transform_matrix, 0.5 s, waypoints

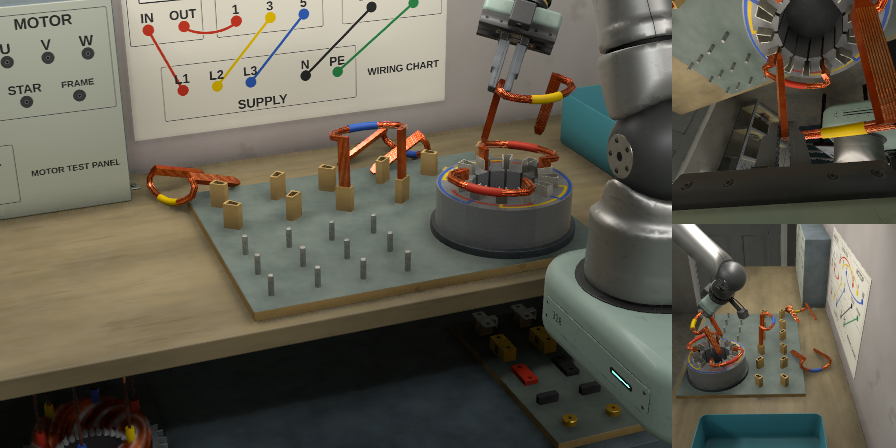R 45 -385 1043, 50 47 -73, -83 51 -24, 10. Base. Camera 739 982 1532, -28 -86 -42, -95 32 -2
matrix: -0.260 -0.827 0.498 0.045 -0.720 0.510 0.471 -0.385 -0.644 -0.236 -0.728 1.043; gripper: 0.010
base: 0.000 0.000 0.000

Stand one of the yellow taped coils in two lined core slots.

matrix: -0.239 -0.905 0.353 0.062 -0.553 0.426 0.716 -0.336 -0.798 -0.025 -0.602 1.019; gripper: 0.000
